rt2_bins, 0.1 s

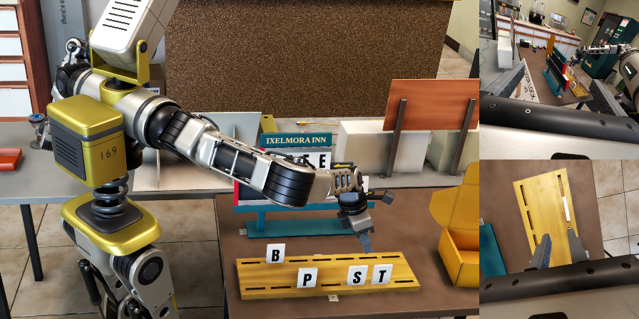R 364 -547 932, 26 -25 -93, -65 -76 2, 28. L 269 241 1222, 38 -92 -7, -92 -39 8, 110. Base. Camera -680 -1042 1804, 64 58 -50, 68 -73 4

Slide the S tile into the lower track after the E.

0 125 126 121 128 128 128 189 128 128 128 128 128 128 0 128 128 128
